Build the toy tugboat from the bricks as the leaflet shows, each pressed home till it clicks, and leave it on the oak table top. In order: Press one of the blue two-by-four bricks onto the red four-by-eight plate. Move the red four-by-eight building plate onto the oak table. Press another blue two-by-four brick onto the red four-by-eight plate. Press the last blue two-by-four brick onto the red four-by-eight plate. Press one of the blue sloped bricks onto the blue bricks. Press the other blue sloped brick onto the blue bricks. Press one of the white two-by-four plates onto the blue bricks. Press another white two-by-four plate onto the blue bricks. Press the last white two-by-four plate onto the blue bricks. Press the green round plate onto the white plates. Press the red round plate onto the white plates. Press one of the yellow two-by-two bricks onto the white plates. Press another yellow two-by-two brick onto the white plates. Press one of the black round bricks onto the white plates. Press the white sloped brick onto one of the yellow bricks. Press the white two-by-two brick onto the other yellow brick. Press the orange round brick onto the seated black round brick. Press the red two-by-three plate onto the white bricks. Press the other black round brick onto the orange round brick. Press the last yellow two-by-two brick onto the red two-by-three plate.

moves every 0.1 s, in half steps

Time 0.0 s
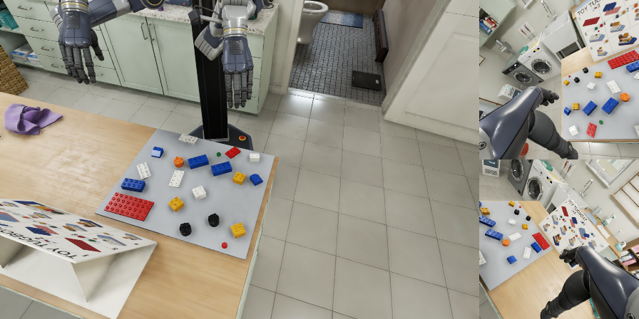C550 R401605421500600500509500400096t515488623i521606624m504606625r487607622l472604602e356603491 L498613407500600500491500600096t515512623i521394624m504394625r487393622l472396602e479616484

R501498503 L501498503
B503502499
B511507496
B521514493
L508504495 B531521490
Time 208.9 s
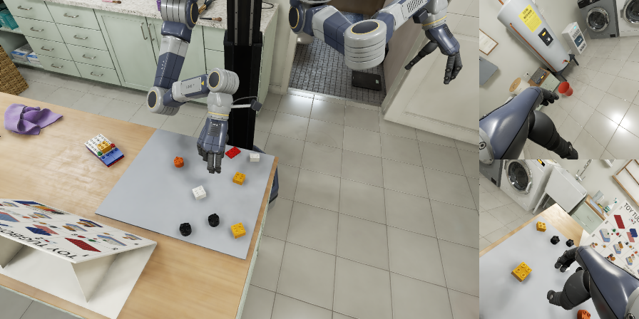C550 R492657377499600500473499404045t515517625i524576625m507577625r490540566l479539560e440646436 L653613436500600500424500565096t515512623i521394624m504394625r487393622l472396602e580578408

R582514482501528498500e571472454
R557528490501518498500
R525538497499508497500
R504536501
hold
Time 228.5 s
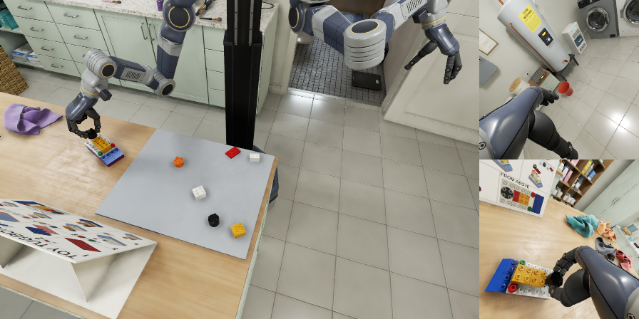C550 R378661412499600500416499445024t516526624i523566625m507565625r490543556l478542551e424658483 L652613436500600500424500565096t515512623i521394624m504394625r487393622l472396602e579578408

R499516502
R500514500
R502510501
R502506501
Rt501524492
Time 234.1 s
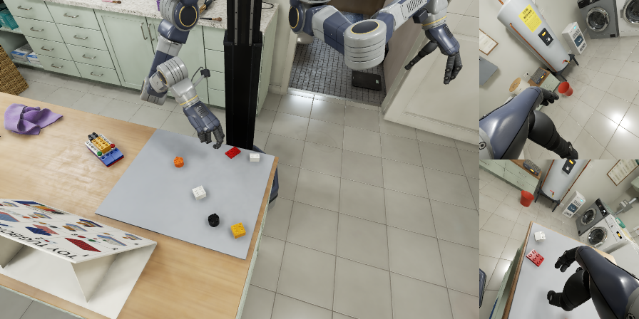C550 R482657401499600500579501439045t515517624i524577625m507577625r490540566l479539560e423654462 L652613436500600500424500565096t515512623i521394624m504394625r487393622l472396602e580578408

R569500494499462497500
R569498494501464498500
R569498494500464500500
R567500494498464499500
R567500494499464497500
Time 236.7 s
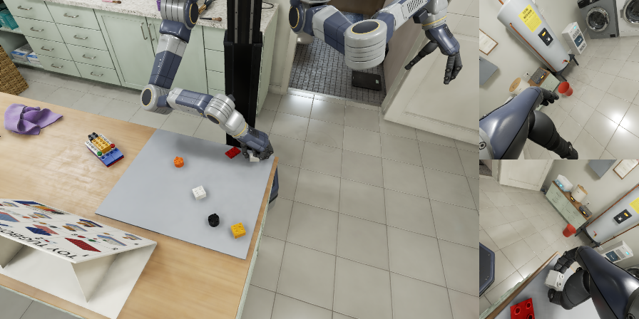C550 R518672398500600500600500500037t515521624i524572625m507573625r490540566l479539560e433645437 L653613436500600500424500565096t515512623i521394624m504394625r487393622l472396602e580578408

Rt500504500i500495500m500496500
Ri500495500m500496500
Rt500503500i500495500m500496500
Rt500504500i500495500m500496500
Rt500499500i500500499m500496500
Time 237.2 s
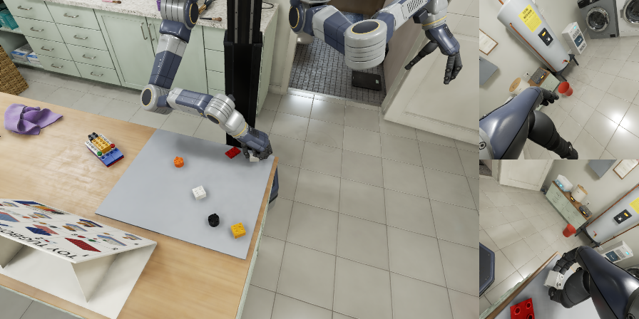C550 R518672398500600500600500500029t515523624i524567626m507568625r490540566l479539560e433645437 L653613436500600500424500565096t515512623i521394624m504394625r487393622l472396602e580578408

Rt500501500i500499500m499500500
Rt501510498i499495499m500497499r500500499l500500499
Rt502521495i499490498m500493497r500500497l500500497
Rt502525492i498487496m500489496l501500497
R497486503t502524493r500500497
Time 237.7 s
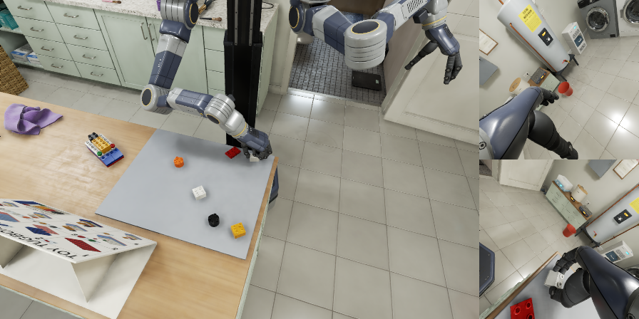C550 R518671398500600500600500500026t515525624i524566625m507567625r491540563l479539557e433645437 L653613436500600500424500565096t515512623i521394624m504394625r487393622l472396602e580578408

R497462503i498486496m499488496r500500497l501501497
R484442502500508500500
R461436502500520500500t503524493m499489496r500500497l500500498
R440450505500528500500r499500497l500500498e463500518
R431472506500534500500
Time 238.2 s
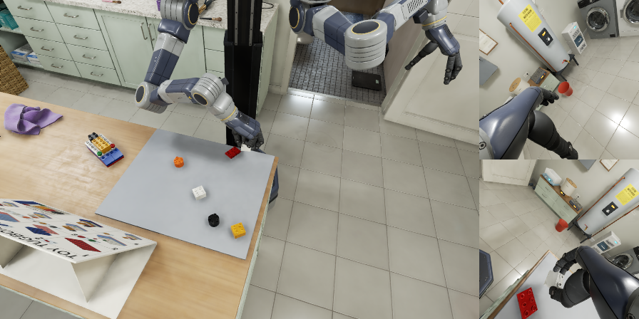C550 R509658398500600500599500484026t515525624i523566625m506566625r490540559l479540553e429643437 L653614436500600500424500565096t515512623i521394624m504394625r487393622l472396602e580578408

R427490506500536500500
R428498504500538500500r500501498l500501499
R428500504500538500500
R428500504502536501500
R427498506502536501500r500502499l500501499
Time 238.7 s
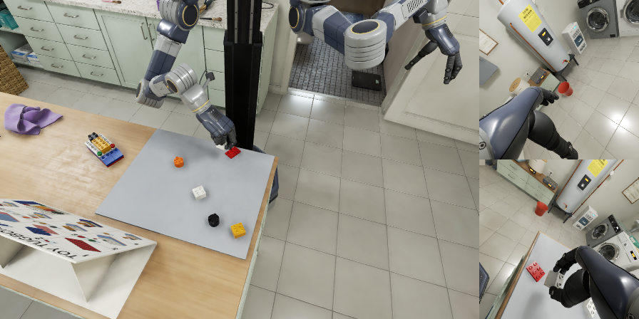C550 R489657399501600500587500450026t515525624i523566625m506566625r490541557l479541552e422650453 L653613436500600500424500565096t515512623i521394624m504394625r487393622l472396602e580578408

R426498504499536502500
R426500504499536502500e496516550
R428500504500538500500e498514549
R427500506502538501500e506514545
R427500506501536503500
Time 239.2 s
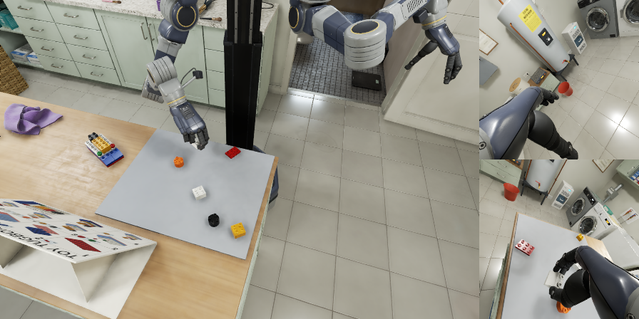C550 R468657399501600500564500423026t515525624i523566625m506566625r490542556l478541551e423656468 L652613436500600500424500565096t515512623i521394624m504394625r487393622l472396602e580578408

R428500504499536502500
R428500504500536500500
R428498504500536500500
R428498504501536503500
R428500504501538503500
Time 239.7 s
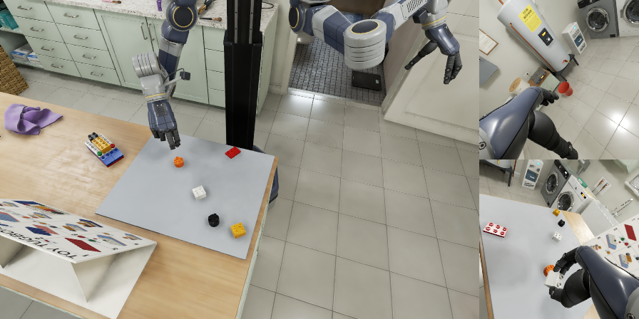C550 R448657400500600500533500406026t515525624i523566625m506566625r490542556l478541551e427659477 L652613436500600500424500565096t515512623i521394624m504394625r487393622l472396602e580578408

R428500504500538500500
R427500506500536500500e502502516
R427500506500536500500e496500511
R428500504500538500500e497498507
R428498504500538500500
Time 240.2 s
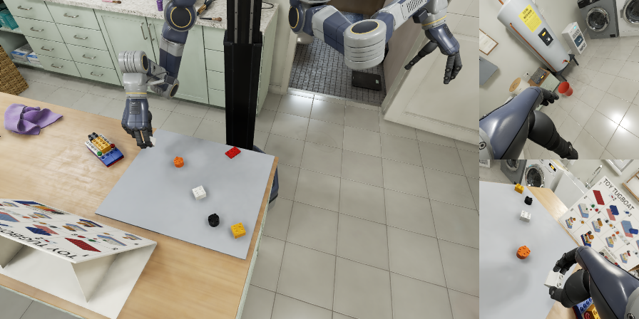C550 R428657401501600500497500400026t515525624i523566625m506566625r490542556l478541551e429660481 L652613436500600500424500565096t515512623i521394624m504394625r487393622l472396602e580578408

R428498504499536502500
R428500504499536502500
R428500504502538501500
R428498504502538501500
R428498504499536502500
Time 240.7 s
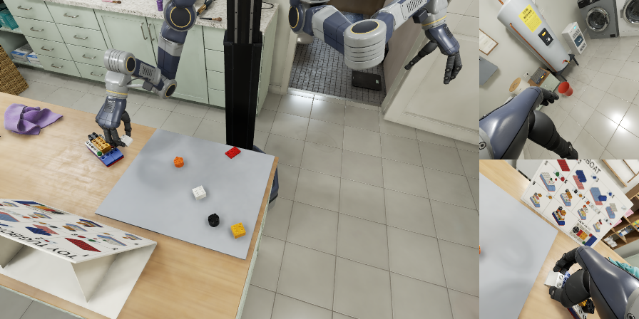C550 R408657401501600501463501407026t515525624i523566625m506566625r490542556l478541551e426659481 L652613436500600500424500565096t515512623i521394624m504394625r487393622l472396602e579578408

R428500504499536502500
R431500506500536500500e477490498
R438500506500532500500e475490497
R447502505499528502500e484492496
R463506503499520502500
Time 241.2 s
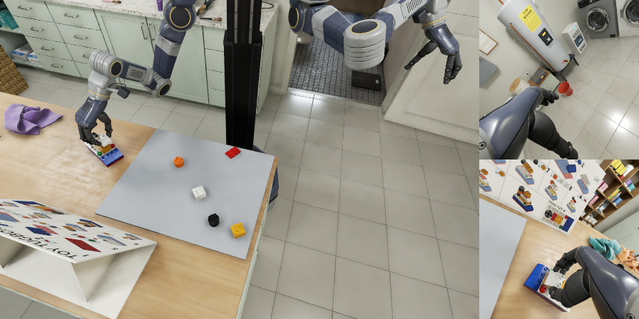C550 R391658402501600500437501423026t515525624i523566625m506566625r490542556l478541551e421656480 L652613436500600500424500565096t515512623i521394624m504394625r487393622l472396602e580578408

R478506502500512500500
R490504503
hold
hold
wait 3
R502498501
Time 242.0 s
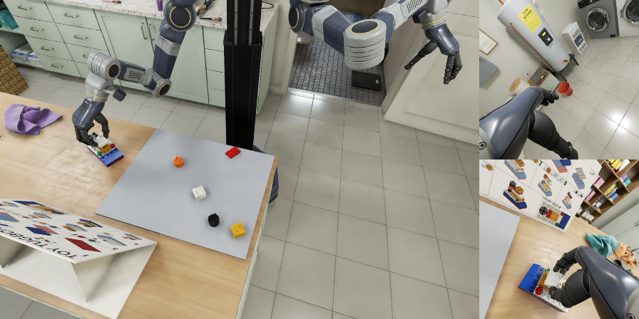C550 R389659402501600500434501425026t515525624i523566625m506566625r490542556l478541551e421656480 L652613436500600500424500565096t515512623i521394624m504394625r487393622l472396602e579578408

hold
hold
R501500503
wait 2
R500502500498504499500
R500504500497506501500
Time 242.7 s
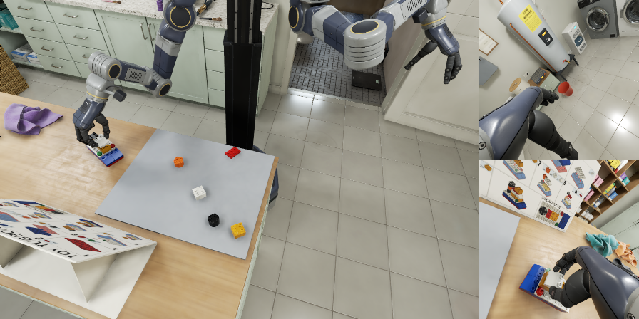C550 R390659402501600500433500426026t515525624i523566625m506566625r490542556l478541551e422657480 L652613436500600500424500565096t515512623i521394624m504394625r487393622l472396602e579578408

hold
hold
R499500502498500499500
R499502502t502524493r499501499
R499504502
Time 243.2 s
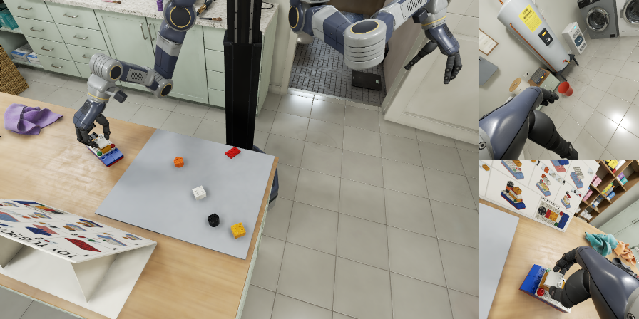C550 R390660401501600498432499427026t514525624i523566625m506566625r490543556l478541551e423657480 L652613436500600500424500565096t515512623i521394624m504394625r487393622l472396602e579578408

R499504502
R501504503
R501506503
R499512502
R499518502
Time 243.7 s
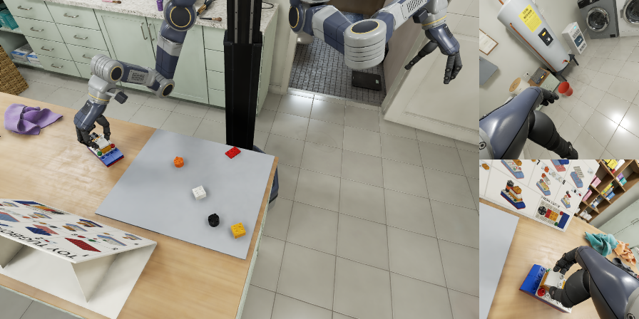C550 R390661402500600498432499427026t514525624i523565625m506566625r490543556l478542551e424658481 L653613436500600500424500565096t515512623i521394624m504394625r487393622l472396602e579578408

R501524503
R499526502
R499526502
hold
R499516502
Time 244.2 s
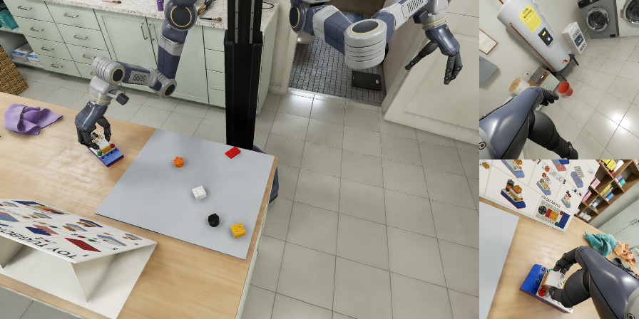C550 R390661401499600497432498427026t514525624i523565625m506566624r490543556l478542551e425658481 L653614436500600499424500565096t515512623i521394624m504394625r487393622l472396602e579578408

R499510502
R499508502
hold
hold
R501504503t501513497i499494498m500495498
R501502503t500499500i500499500m500499500
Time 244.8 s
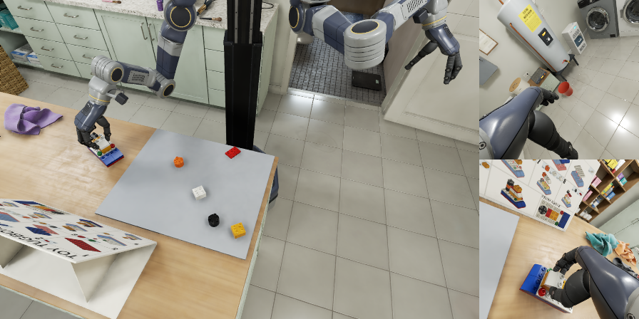C550 R390661401500600498432499427026t514525624i523566625m506566625r490543556l478542551e425658481 L653613436500600500424500565096t515512623i521394624m504394625r487393622l472396602e579578408

R499500502t500498500i500501500m500501500
Rt500497500i500502500m500502500
Rt500497500i500504500m500504500
R501492503t500493500i500510500m500508500r500499502l500499502
R501470503t501495500r501497503l500499504
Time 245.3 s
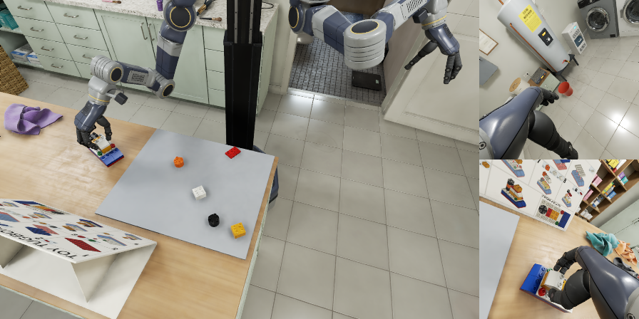C550 R390661401501600499432499427037t514519624i523571626m506571625r490542556l478541551e424658481 L652613436500600500424500565096t515512623i521394624m504394625r487393622l472396602e580578408

R507452498500498500500m500505501r500498506l500499503
R534460483500486500500t501500500r500499504l501499505
R563476469500472500500e477486481
R582490461500464500500m500501500r500500502l501499504
R587496458500464500500r500500502l500500502
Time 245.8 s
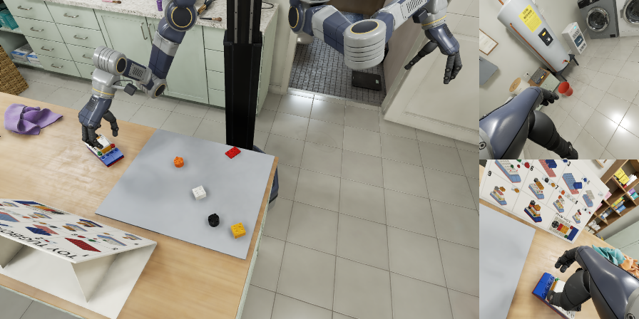C550 R402653395500600499446499416045t515517624i523577625m506576626r490540562l479539558e418654475 L652613436500600500424500565096t515512623i521394624m504394625r487393622l472396602e579578408

R587498458500464500500r500500502
R587500458500462500500r500500502l500500501
R587500458500462500500r500500502
R587498458500464500500r500500502e488484463
R587500458501464498500e487482461
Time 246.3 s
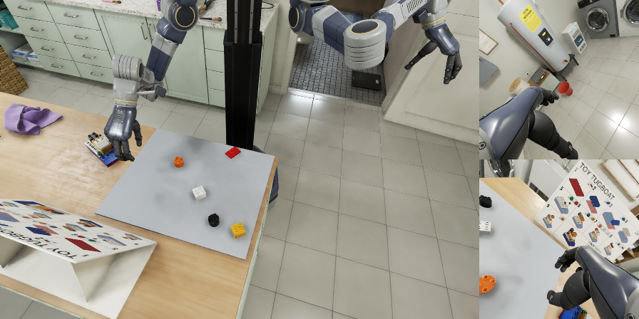C550 R426652383500600500479500402045t515517624i523577625m506577625r490540565l478539560e416652466 L652613436500600500424500565096t515512623i521394624m504394625r487393622l472396602e580578408

R587500458501462498500e493482457
R587500458498462499500e496482454
R587500458498464499500
R585498458498464499500
R585498458498462499500
